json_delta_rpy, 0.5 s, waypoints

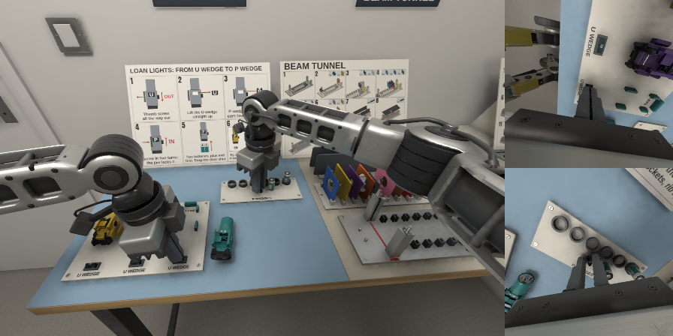R 544 -72 24, 0 0 -100, 70 -71 0, 14. L 366 107 30, 0 -15 -99, 100 -3 0, 2. Base. Camera 127 -10 394, 80 -9 -59, -11 -99 0

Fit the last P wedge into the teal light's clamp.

{"right": {"position": {"x": -0.1, "y": 0.0, "z": 0.2}, "grip": 0.12}, "left": {"position": {"x": -0.2, "y": -1.4, "z": -2.9}, "rotation": {"roll": 8.8, "pitch": -0.4, "yaw": -0.1}, "grip": 0.00}}
